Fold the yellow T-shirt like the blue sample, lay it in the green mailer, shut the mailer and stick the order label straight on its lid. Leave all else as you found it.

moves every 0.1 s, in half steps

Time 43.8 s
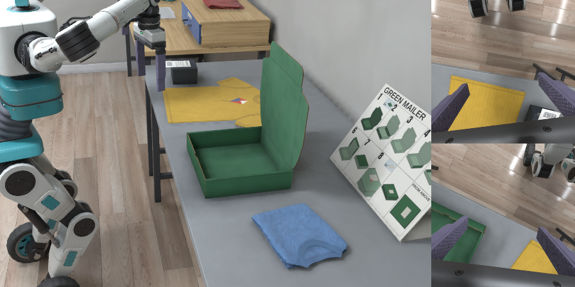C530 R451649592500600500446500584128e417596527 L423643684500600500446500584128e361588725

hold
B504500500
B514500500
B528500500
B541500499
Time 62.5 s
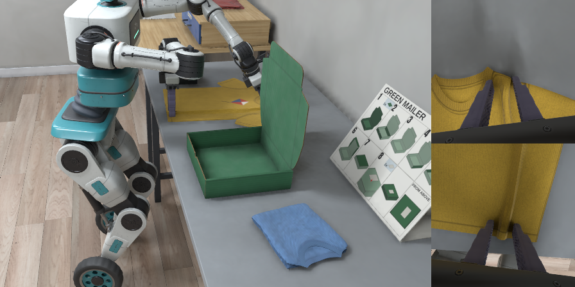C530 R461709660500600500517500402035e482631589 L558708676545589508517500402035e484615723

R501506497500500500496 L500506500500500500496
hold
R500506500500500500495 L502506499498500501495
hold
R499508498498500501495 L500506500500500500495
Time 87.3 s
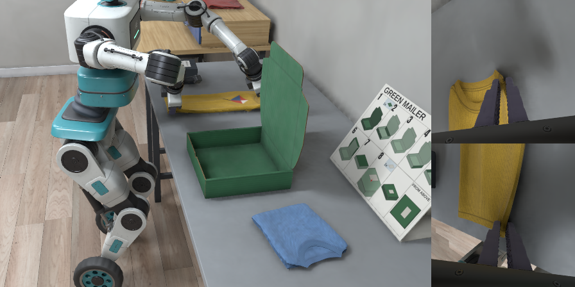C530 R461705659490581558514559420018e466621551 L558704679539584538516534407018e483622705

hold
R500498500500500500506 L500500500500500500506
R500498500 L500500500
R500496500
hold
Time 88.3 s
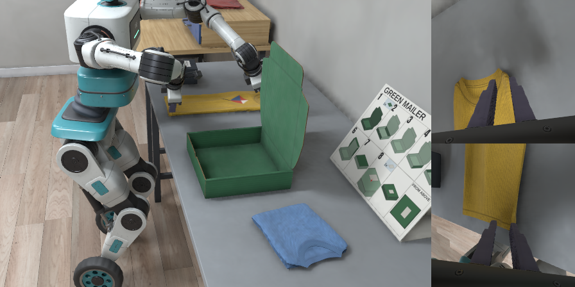C530 R462699656490581558514559420024e462618547 L556698676540584538516534407024e483618705

R504470478 L485470485
R503472480 L486472487
R502482490 L492482493
R501496497500500500500
hold
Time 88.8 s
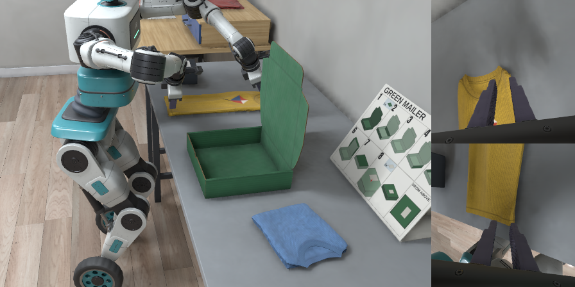C530 R462694652490581558514559420024e457616543 L553693674539584538516534407024e482614705

hold
R515494503500488491503 L483496511496514505503
R531490508501476484505 L466490522490526512506
R536488513501472481500 L462486527489530513500
R534488509501472481508 L461486525489530513508
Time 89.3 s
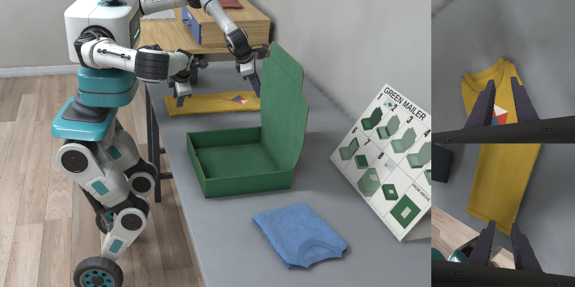C530 R469692654490582557534556425032e459616545 L546691678539589525495529404032e483608719

R536488508501472481500 L460486523489530513500
R537488510500474479500 L459486526489530513503
R535488511499474480500 L459486526490530515500
R537486510500472482505 L459488526490530515503
R536488508501472481500 L459486526489530513500
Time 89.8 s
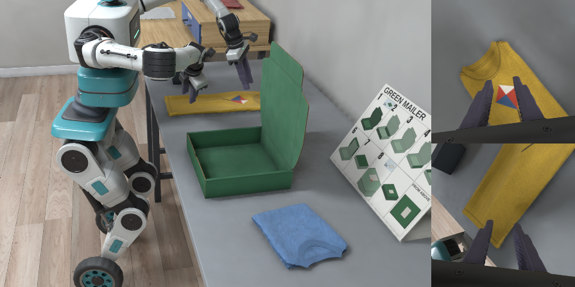C530 R479689656490584554562548438037e464616550 L535687685533594504465516408038e478603743

R536488508500472479503 L458486527489530513500
R535488511500472479500e514496518 L458486524489530513500
R535490511501474481500e513494520 L458488524489530513505
R536500513500472482500 L462500522490532507500e469512557
R537510514500470482505 L466512518491532500500e471512552
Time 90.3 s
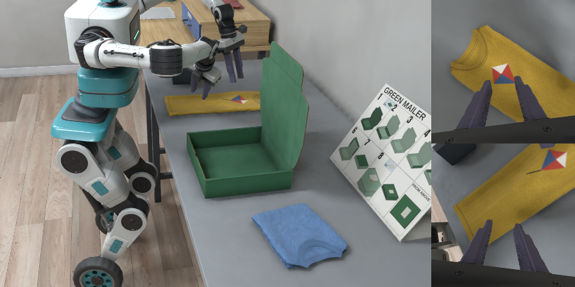C530 R489687660491585552584534459045e468616555 L524685692523596486438503422043e469605762

R537514514502470483500 L468520517491532496500
R534516514502470483500 L467520515491534496505
R535514515500468482500 L465518516489534497500
R537514514500470482505 L465518516489532497500
R535516515500470482500 L465520516492532497500
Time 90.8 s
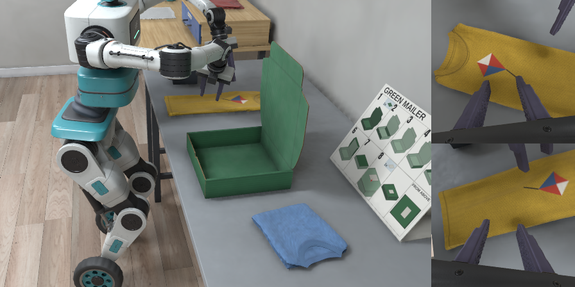C530 R499691664489586549597520486050e473620563 L515690696520593470416500445048e460612776

R537514514501470481500 L464518514492532497505
R537514514502470483500 L465518516489532497500
R535514515500468482505 L466518518489534497500
R535516515500468482500 L465518516491534496500
R534514514501472484500 L467516515491530496500
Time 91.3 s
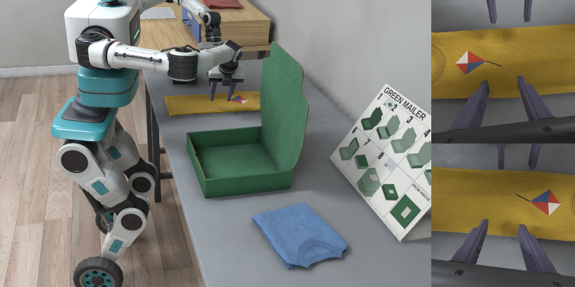C530 R509695668489588546599504517055e478625572 L505695701512589456404500474053e450620785

R520508508502484490500 L480510508495518498500
R506502503 L493502504497506499503
L500500500500502500500
L500500500
hold
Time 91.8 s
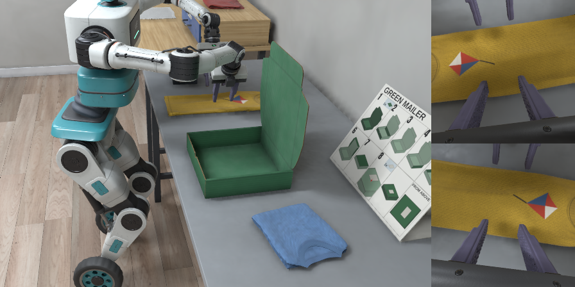C530 R510696669490588546598500521055e479626574 L503696702510588454402500479056e447621787

hold
hold
R501510502499500498500 L501512497
R500522504 L501524497
R499528507 L501530497
R499528507 L501528497
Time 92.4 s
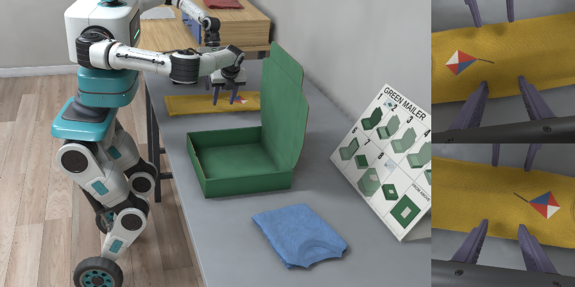C530 R510701670490588546598500521055e479628575 L504701701510588454402500479056e448623786

R499528507 L499526498e510500493
R498526505 L501524497500498500500
R499516503 L501514497
hold
L498502501500500500497
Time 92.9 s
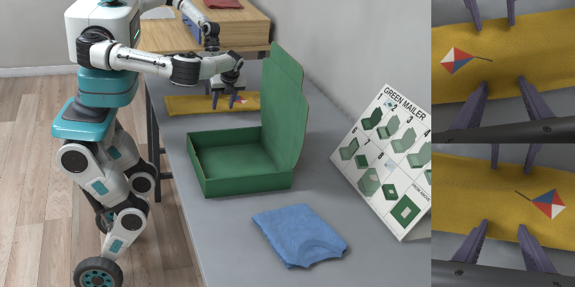C530 R510705671490588546598500521055e479631576 L504705701510588454402500478056e449623786

hold
L500500500
L500498500500500500496
hold
L500500500500500500503
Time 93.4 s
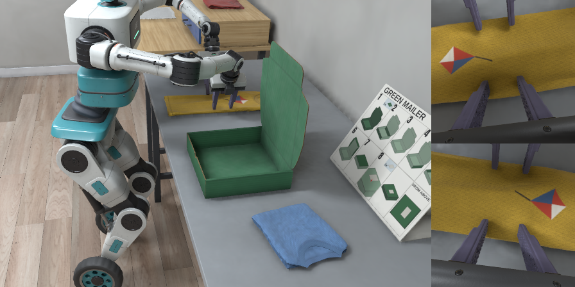C530 R510705671490588546598500521055e479631576 L504705701510588454402500478052e449623786

hold
hold
R498502501 L500502500
R499504503 L502504499
R499506503
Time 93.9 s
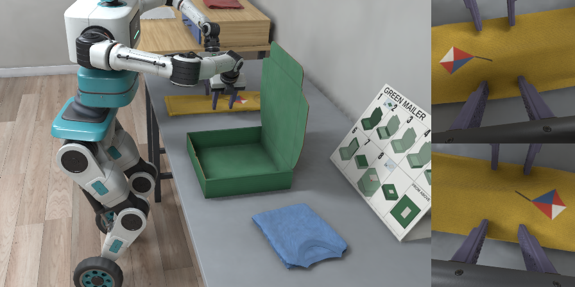C530 R510705671490588546598500521055e479631576 L504705701510588454402500478055e450623786

R499506503 L501502497
R499506503 L499502498
R499506503 L499502498
R499506503 L500502500
R499506503 L502502499
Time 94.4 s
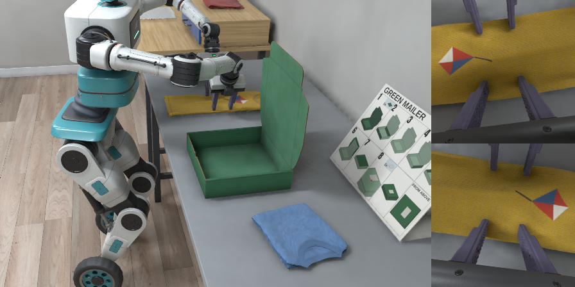C530 R510707672490588546598500521055e480632577 L504706700510588454402500478055e450624785

R499506503 L502504499
R499504503
R499504503 L499502498
R499506503
L502502499
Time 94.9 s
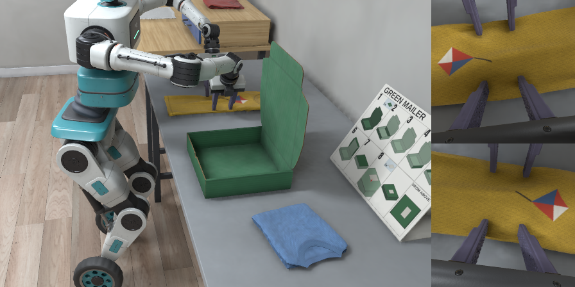C530 R510707672490588546598500521055e480632577 L504707700510588454402500478055e450624785

L502504499
R499508503
hold
L500502500
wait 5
L502502499
L501504497
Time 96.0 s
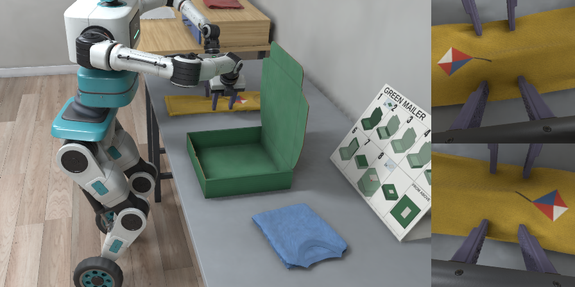C530 R510707672490588546598500521055e480632578 L504707700510588454402500478055e451624785

hold
L500502500
hold
R498508501498498501494 L500504500500500500495
hold
R498508501500500500500
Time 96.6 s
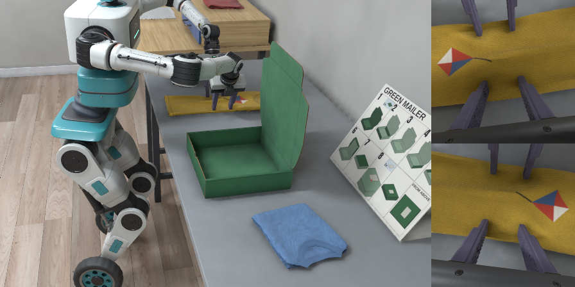C530 R510707672490588546598500522055e480632578 L504707699510588454402500478055e451624785

hold
hold
hold
R498508501498500501496 L500504500501500502495
hold
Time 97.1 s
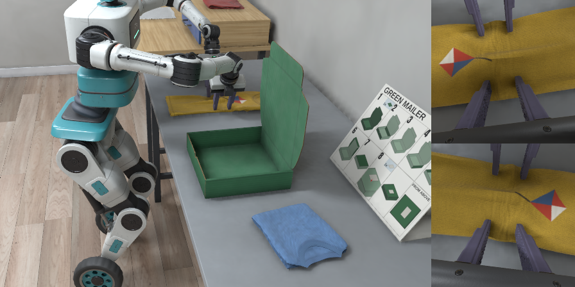C530 R510707673490588546598500521046e480632578 L504707699510588454402500478045e451624785

hold
R498510501500500500500
R500510500500500500494 L502504499500500500496
hold
R499510498
L500504500
R499510498498500501496 L500504500500500500495
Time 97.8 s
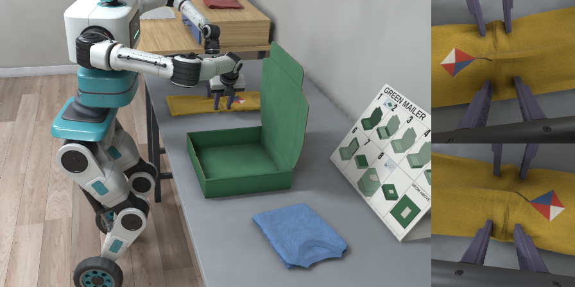C530 R510707673490588546598500521040e480632578 L504707699510588454402500478041e451624785

hold
hold
hold
R499510498500500500495 L500504500500500500495
hold
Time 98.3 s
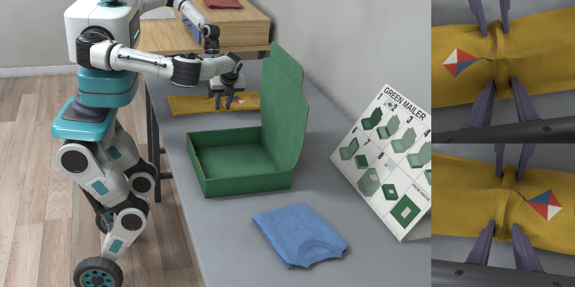C530 R510707673491588546598499521032e480632578 L504707699510588454402500478031e451624785

hold
hold
R499510498498500501495 L501504502501500502495
hold
hold
L500506500
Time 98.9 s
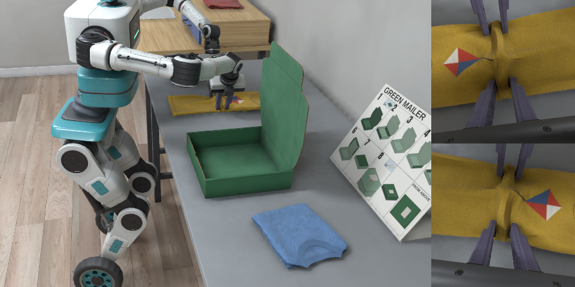C530 R510707673491588546598500521027e480632578 L504707699510588454402500478026e451624785

R499510498498500501495 L500506500500500500496
L500504500
hold
hold
R497510499498498501495 L500506500500500500495
hold
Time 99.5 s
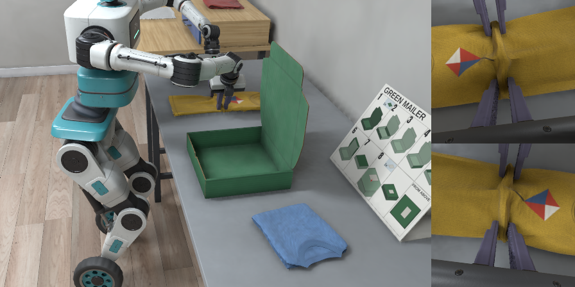C530 R510707673490588546598500522018e480632578 L504707699510588454402500478018e451624785

L501504502
R499510498500500500500
R499510498500500500495 L500506500501500502495
hold
L500504500
hold
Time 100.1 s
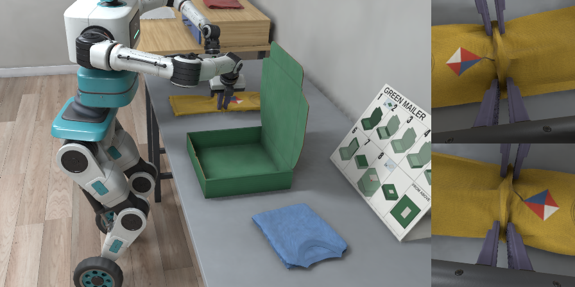C530 R510707673490588546598499522014e480632578 L504707699510588454402500478014e451624785

R499510498498500501495 L500504500500500500496
L500506500
R499510498498500501497 L500506500500500500496
hold
hold
hold
hold
hold
hold
hold
hold
L500506500
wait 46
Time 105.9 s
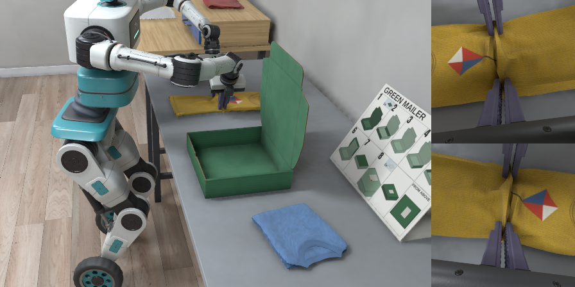C530 R510707673490588546598499521006e480632578 L504707699510588454402500478006e451624785

R497502499 L500498500
R497492499 L500488500
R499482498 L500480500500500500490
R500476500 L500474500
R503470501 L502468499
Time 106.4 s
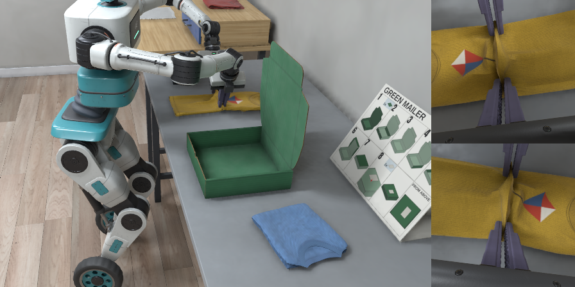C530 R510703673490588546598500521006e480631578 L504703699510588454402500478006e450623785

R503462501 L502464499
R502460499 L503462501
R503460501 L504460500
R503460501 L503460501
R503462501 L503460501
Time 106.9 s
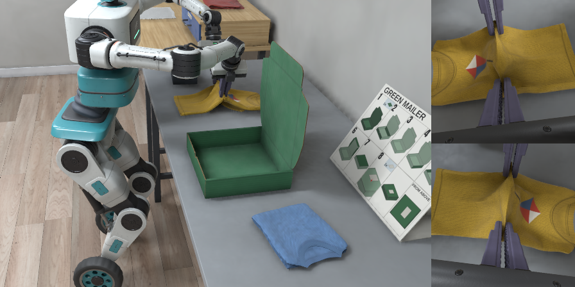C530 R511692673490588546598500521006e480625577 L505691699510588454402500478005e449620786

R503462501 L503462501
R503460501 L503462501
R503460501 L503460501
R503462501 L503460501e502480495
R503462501 L503462501
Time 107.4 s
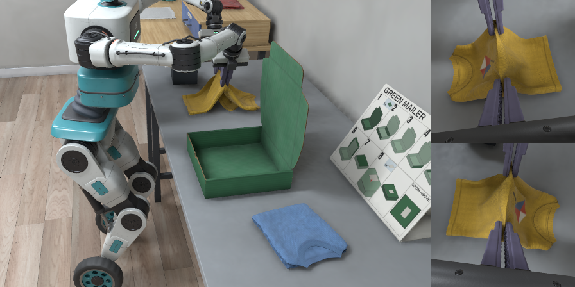C530 R511681673490588546598500521006e480620577 L505680700510588454402500478005e448616786

R503460501 L502462499
R497462499 L499462498500502500500
R492462497500502500500 L495462496
R491462496 L495462494500502500500
R493462495 L493462495
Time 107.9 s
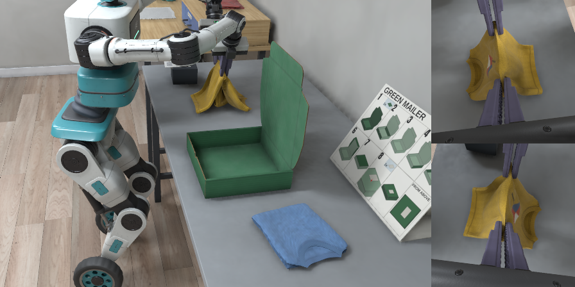C530 R510670672491588546598500520006e479615577 L504670699510588454402500480005e448613785

R493462495500502500500 L495462496500502500500
R492462493e492472493 L494462497
R492462493e492474493 L493462495500502500500
R491462496500502500500 L493462495
R491462496 L493462495501502502500
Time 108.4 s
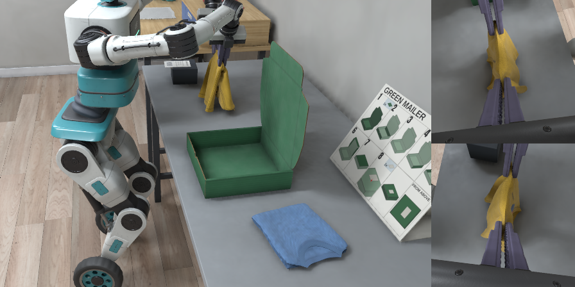C530 R508659671492588546598500518006e477609575 L503659698509588454402500481005e448610785

R493462495 L495462496
R493464495500502500500 L495462496500502500500
R491462496 L494462497
R491462496 L493462495498502501500e497480495
R492462493500502500500 L493464495
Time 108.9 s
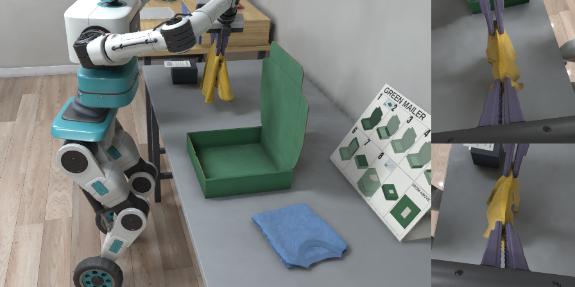C530 R506649669493588546599499517006e475604574 L501648696507588454401499483005e448605783

R487466489500504500500 L490466489500504500500
R478470484498504501500 L484470483500506500500
R477472483500506500500 L482472482500506500500
R479474482501506502500 L482472482500506500500
R477472483501506502500 L484472482500506500500
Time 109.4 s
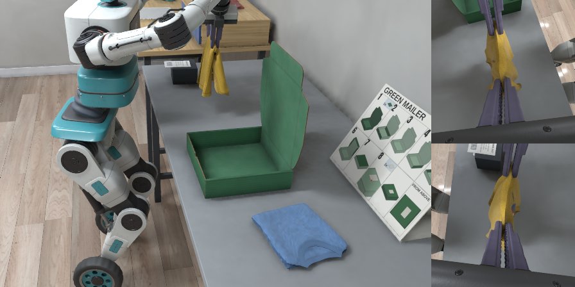C530 R500641665495588546599500512006e472600569 L497640692505588454401500488005e449601781

R477472483500506500500 L484474483500506500500
R477472483500504500500 L482472482500506500500
R480474483498504501500 L483474484500506500500
R487486489 L491484491
hold
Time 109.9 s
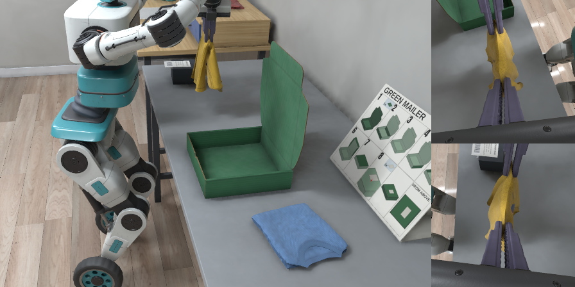C530 R495635661497589546600500508006e468597565 L493634688504589454400500492005e450598778

R500500500
hold
hold
hold
hold
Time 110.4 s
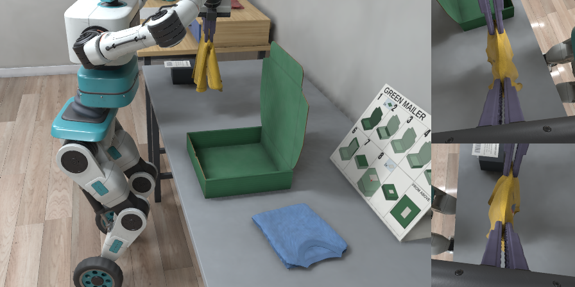C530 R495635661496589546600500508006e468597565 L493634688503588454400500492005e450598778

hold
hold
hold
hold
hold
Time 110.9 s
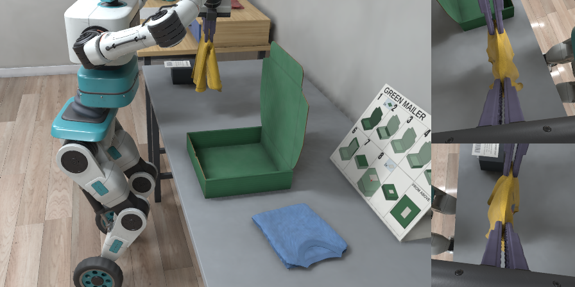C530 R495635661496589546600500508006e468597565 L493634688503588454400500492005e450598778

hold
hold
hold
hold
hold
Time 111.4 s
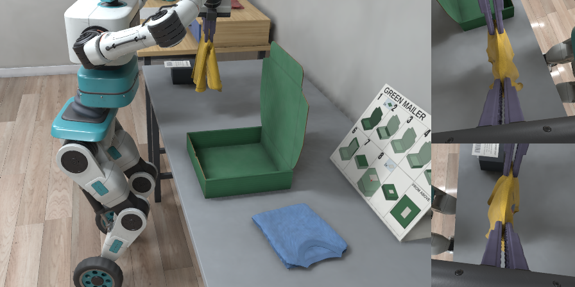C530 R495635661496589546600500508006e468597565 L493634688503588454400500492005e450598778

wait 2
B500500498
B499500493
R500500500502502499500 B498500486
B498500479
L499500498 B497500472
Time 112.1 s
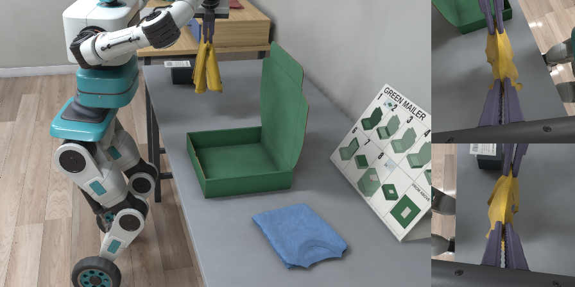C530 R495635657499588547600499504006e463597561 L493634684502588453400500496005e454598776

L501500497 B496500464
B495500457
R499500498 B495500451
B494500446
B493501441
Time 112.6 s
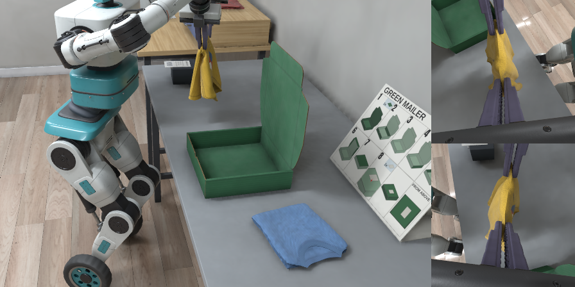C530 R490635640507588546599499486006e442597551 L494634667493589454401499513005e471598764

B493501436
B493501431
B492500428
R499498498 L499500498 B491500425
L497500499499502498500 B491500422
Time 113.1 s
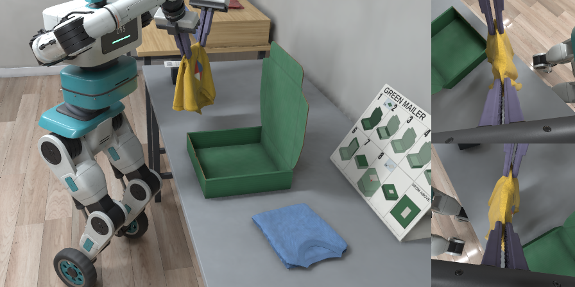C530 R476635615519588543592499460006e407597543 L487634641481589457408499539005e491598740

B492501420
B492501419
B491501418
L500498500 B491501419
B491501420
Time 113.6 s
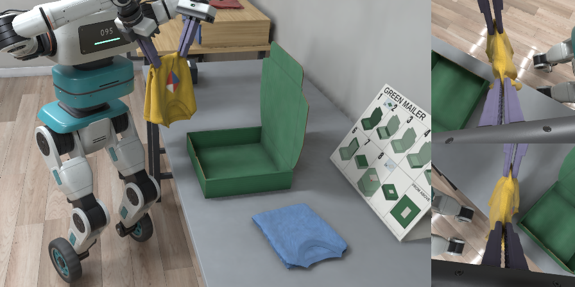C530 R453635593531588535575499434006e365597545 L472634613469589465425500566005e507598707

B491500421
B492500423
B492501426
B492501430
B493500434
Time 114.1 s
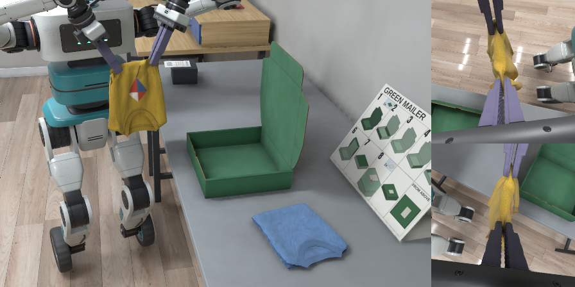C530 R427635579540588524553499415006e328597560 L450634594460589476448500585005e511598673

R500500500 B493500438
B494500443
B494500449
B495500456
B496501462
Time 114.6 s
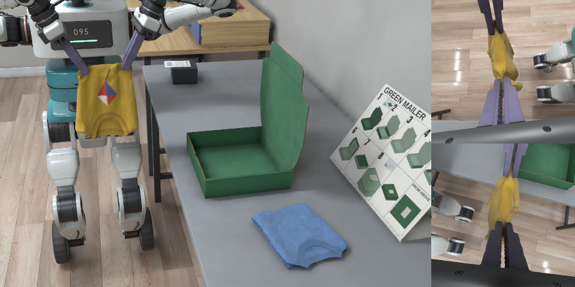C530 R405635574544588515533499406006e305597576 L431634584456589484467500594005e507598648

R503500501 B497501468
R503500501501500502500 L503500501501500502500 B497500475
B498500483
R500500500 L501500502 B499500490
B501500496
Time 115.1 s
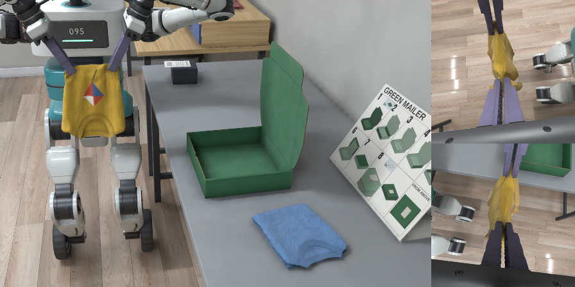C530 R397635574545589512525500403006e297597584 L423634581455588489475499597005e505598639

B505500500
B513500501
B522500500
R501502497 B530500499
B537500499
